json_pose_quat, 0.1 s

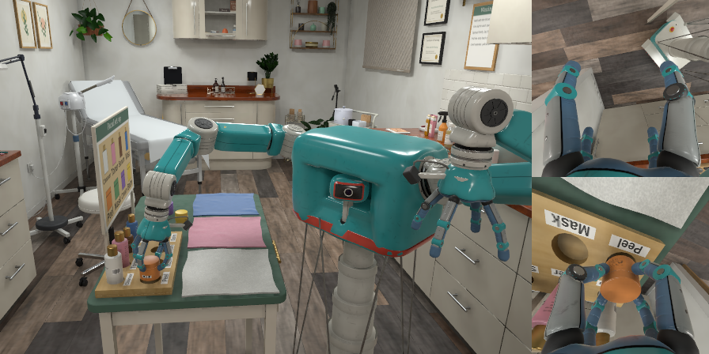R 608 -227 887, 17 -4 -98, 85 51 12, 47, tips 0 -29 123, 29 0 123, 0 31 123, -31 0 123. L 374 443 1136, 0 -1 -100, 0 -100 1, 126, tips 0 73 123, 73 0 123, 0 -73 123, -73 0 123. Base. Camera 1033 704 1426, -64 -72 -29, -75 66 2
{"right": {"position": [0.608, -0.227, 0.887], "rotation": [0.084, 0.493, 0.866, 0.023], "gripper": 0.047, "thumb": [0.000, -0.029, 0.123], "index": [0.029, 0.000, 0.123], "middle": [0.000, 0.031, 0.123], "ring": [-0.031, 0.000, 0.123]}, "left": {"position": [0.374, 0.443, 1.136], "rotation": [0.003, 1.000, 0.000, 0.000], "gripper": 0.126, "thumb": [0.000, 0.073, 0.123], "index": [0.073, 0.000, 0.123], "middle": [0.000, -0.073, 0.123], "ring": [-0.073, 0.000, 0.123]}, "base": [0.000, 0.000, 0.000]}

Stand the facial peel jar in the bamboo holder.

{"right": {"position": [0.609, -0.227, 0.883], "gripper": 0.032, "thumb": [0.000, -0.016, 0.119], "index": [0.013, 0.002, 0.117], "middle": [-0.002, 0.013, 0.117], "ring": [-0.014, 0.002, 0.117]}, "left": {"position": [0.374, 0.443, 1.135]}}
